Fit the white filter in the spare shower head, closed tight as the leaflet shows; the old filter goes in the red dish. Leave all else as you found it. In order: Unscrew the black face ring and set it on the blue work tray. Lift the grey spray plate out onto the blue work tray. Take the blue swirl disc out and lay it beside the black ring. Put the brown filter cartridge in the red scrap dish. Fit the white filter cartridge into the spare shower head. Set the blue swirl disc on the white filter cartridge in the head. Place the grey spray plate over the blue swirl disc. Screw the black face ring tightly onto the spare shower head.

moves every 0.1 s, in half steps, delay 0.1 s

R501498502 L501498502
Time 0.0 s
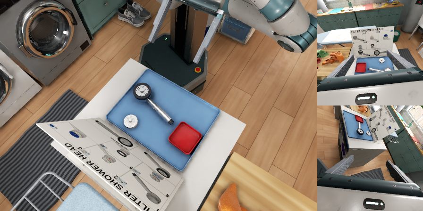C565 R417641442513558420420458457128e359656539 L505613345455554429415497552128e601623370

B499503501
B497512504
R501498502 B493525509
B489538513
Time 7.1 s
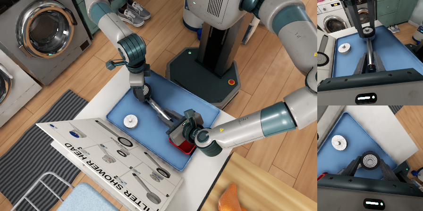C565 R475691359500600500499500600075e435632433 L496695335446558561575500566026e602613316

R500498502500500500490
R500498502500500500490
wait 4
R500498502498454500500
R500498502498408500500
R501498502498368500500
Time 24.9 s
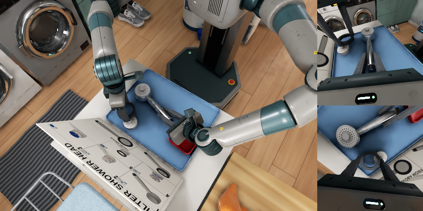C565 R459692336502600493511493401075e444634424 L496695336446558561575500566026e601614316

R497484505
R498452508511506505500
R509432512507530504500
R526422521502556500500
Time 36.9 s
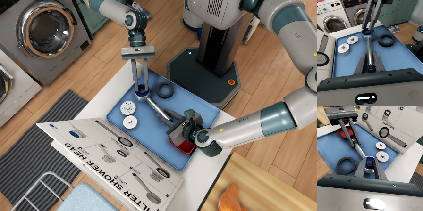C565 R475689357504564423400500495028e414652470 L495695335446558562575500566026e602613316

hold
hold
R501500502
R501500502500500500472
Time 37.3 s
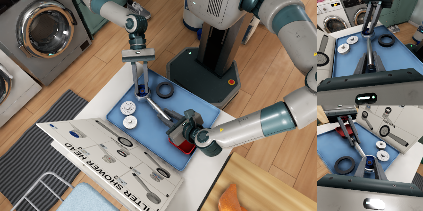C565 R475690356504563423400500495028e414653470 L495695335446558562575500566026e602613316

hold
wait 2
R500496502
R500486502
R500474502
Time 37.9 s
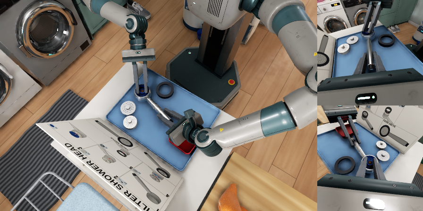C565 R475690356504564423400500495023e414653470 L495695335446558562575500566026e602613316

R501462502
R503458507500498500500
R513458524500488500500
R522464544500478500500e484468539
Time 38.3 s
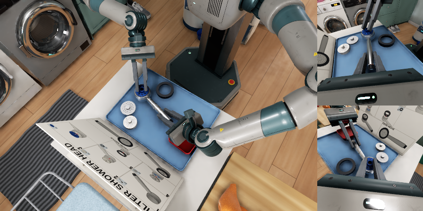C565 R475685357504563423400500495023e414649470 L495695335446558562575500566026e602613316

R536478564500468500500e480474557
R542496576500464500500e480484565
R545516579500462500500e481502570
R540534573500462500500e487512565
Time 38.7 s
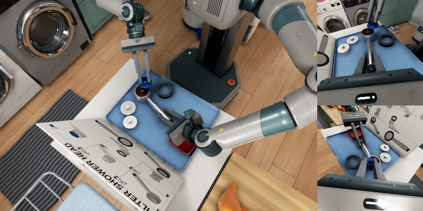C565 R481682366517564425402500478023e410646480 L495695335446558562575500566026e602613316

R529546552500470500500e493524548
R517552531500480500500e497528530
R507538512
hold
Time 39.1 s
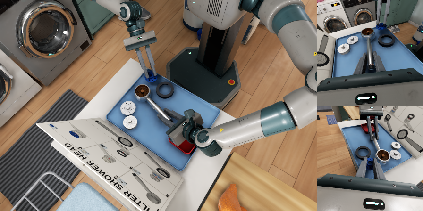C565 R485689374529563428407500463023e409650486 L496695335446558562575500566026e602613316

R501506502
hold
hold
R501510502
